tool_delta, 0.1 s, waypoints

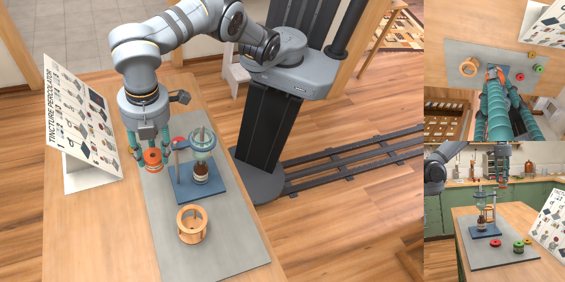R -114 582 409, -1 100 -1, -95 0 32, 49. Camera 1723, 4 78 62, 100 -6 0

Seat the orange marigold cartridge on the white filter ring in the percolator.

R447465429501500500496
